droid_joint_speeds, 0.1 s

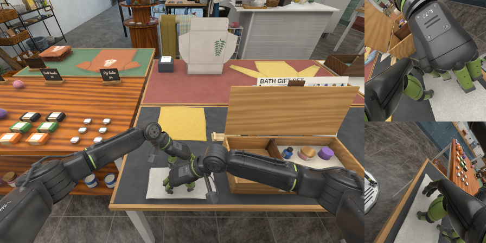R joints 54 31 -81 103 69 -51 -24, 387 8 35, 7 0 -100, 1 100 0, 50, tips 15 14 125, 24 79 125, 6 80 125, -10 40 66, -21 39 59. L joints 56 22 -72 75 88 -60 -46, 476 4 34, -7 -1 -100, -4 100 -1, 50, tips 15 -14 125, 23 -79 125, 6 -79 125, -10 -40 66, -22 -39 59. Torso joints 464. Base. Head 0 43. Camera 107 0 638, 73 0 -68, 0 -100 0

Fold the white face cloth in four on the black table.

[-0.04, -0.01, -0.02, -0.07, 0.00, 0.05, -0.07, 0.48, 0.000, 0.000, 0.000, 0.000, 0.000, 0.000, 0.000, 0.000, 0.000, 0.000, 0.000, 0.000, 0.000, 0.000, 0.000, -0.05, -0.02, 0.00, -0.08, 0.00, 0.03, -0.09, 0.47, 0.000, 0.000, 0.000, 0.000, 0.000, 0.000, 0.000, 0.000, 0.000, 0.000, 0.000, 0.000, 0.000, 0.000, 0.000, 0.000, 0.000, 0.000, 0.00, 0.00, 0.00]
